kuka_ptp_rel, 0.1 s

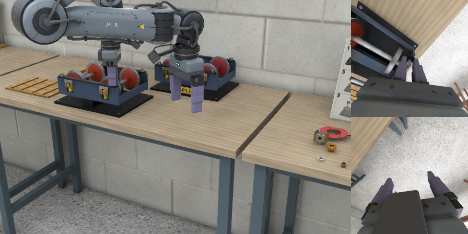R joints -50 1 -1 137 2 -87 -1, 160 -246 210, 0 0 -100, 0 -100 0, 94. L joints 14 60 -75 121 -49 -54 -90, 159 243 129, 0 0 -100, -57 -82 0, 18. Torso joints 697. Base. Camera -439 -1191 638, 47 79 -39, 86 -52 0

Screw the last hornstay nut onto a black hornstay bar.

R: PTP_REL {A1 0.04, A2 -0.05, A3 0.06, A4 0.01, A5 0.00, A6 -0.03, A7 -0.08}
L: PTP_REL {A1 -1.66, A2 -0.20, A3 2.05, A4 -0.05, A5 -0.38, A6 -0.17, A7 10.68}
